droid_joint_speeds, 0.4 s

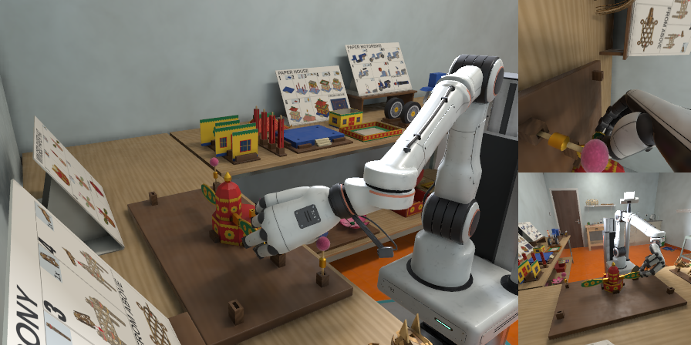R joints -14 -4 118 -88 64 15, 585 -94 97, -1 -82 -58, 100 2 -4, 0, tips 21 56 176, 33 76 177, 9 74 177, -14 61 79, -31 59 72. Torso joints 221. Base. Camera 985 511 542, -50 -78 -37, -84 54 0

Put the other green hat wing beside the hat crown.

[-0.01, -0.01, -0.01, 0.01, 0.02, -0.03, 1.00, -0.001, -0.043, 0.014, 0.004, 0.022, 0.007, 0.002, 0.025, 0.012, 0.000, 0.000, 0.000, 0.000, 0.000, 0.000, 0.000, 0.000, 0.000, 0.000]
